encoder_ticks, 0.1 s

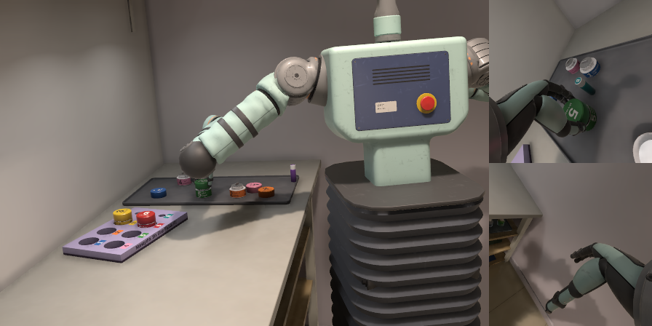R joints 53 51 -48 143 88 -135 132, 378 -137 163, 0 0 -100, 100 0 0, 81, tips 13 -10 103, 18 89 104, 3 90 105. L joints -17 55 12 124 52 -93 89, 340 491 49, 0 1 -100, -72 -69 0, 41, tips 11 -13 104, 20 -65 105, 4 -67 105. Torso joints 255. Base. Camera -1379 441 544, 97 -5 -25, -7 -99 -8
2646,2631,1501,3678,3045,512,3547,81,13,-10,103,18,89,104,3,90,105,1856,2671,2185,3459,2638,991,3065,41,11,-13,104,20,-65,105,4,-67,105,255,0,0,2048

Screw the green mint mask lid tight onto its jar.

2648,2630,1499,3676,3047,511,3548,81,13,-10,103,18,89,104,3,90,105,1848,2671,2182,3449,2626,1024,3037,26,17,-51,90,18,-44,100,4,-46,98,255,0,0,2048
